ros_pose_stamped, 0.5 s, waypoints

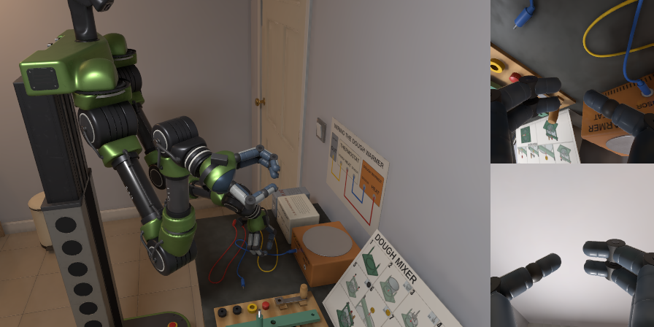R 436 -615 1442, 94 -31 -13, 34 84 43, 23, tips 0 -20 129, 12 19 131, -12 19 131. L 515 -253 956, 18 -34 -92, 76 65 -9, 23, tips 0 21 130, 12 -20 131, -12 -20 131. Base. Camera 238 -1242 1808, 18 87 -45, 98 -21 -1
right_pose: {position: {x: 0.4357, y: -0.6155, z: 1.4422}, orientation: {x: 0.281, y: 0.697, z: 0.041, w: 0.659}}
right_gripper: {position: 0.0227}
right_thumb: {thumb_x: 0.0000, thumb_y: -0.0204, thumb_z: 0.1295}
right_index: {index_x: 0.0115, index_y: 0.0194, index_z: 0.1307}
right_middle: {middle_x: -0.0115, middle_y: 0.0194, middle_z: 0.1307}
left_pose: {position: {x: 0.5145, y: -0.2526, z: 0.9556}, orientation: {x: 0.401, y: 0.895, z: -0.121, w: 0.153}}
left_gripper: {position: 0.0232}
left_thumb: {thumb_x: 0.0000, thumb_y: 0.0207, thumb_z: 0.1299}
left_index: {index_x: 0.0115, index_y: -0.0197, index_z: 0.1309}
left_middle: {middle_x: -0.0115, middle_y: -0.0197, middle_z: 0.1306}
base: {forward: 0.0000, left: 0.0000, turn_left: 0.000}

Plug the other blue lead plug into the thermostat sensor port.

right_pose: {position: {x: 0.4358, y: -0.6156, z: 1.4422}, orientation: {x: 0.281, y: 0.694, z: 0.038, w: 0.662}}
right_gripper: {position: 0.0231}
right_thumb: {thumb_x: 0.0000, thumb_y: -0.0213, thumb_z: 0.1294}
right_index: {index_x: 0.0115, index_y: 0.0196, index_z: 0.1311}
right_middle: {middle_x: -0.0115, middle_y: 0.0196, middle_z: 0.1311}
left_pose: {position: {x: 0.4476, y: -0.2696, z: 0.9111}, orientation: {x: 0.649, y: 0.758, z: -0.038, w: 0.055}}
left_gripper: {position: 0.0238}
left_thumb: {thumb_x: 0.0000, thumb_y: 0.0212, thumb_z: 0.1301}
left_index: {index_x: 0.0115, index_y: -0.0206, index_z: 0.1309}
left_middle: {middle_x: -0.0115, middle_y: -0.0208, middle_z: 0.1306}
base: {forward: -0.0003, left: 0.0002, turn_left: 0.000}
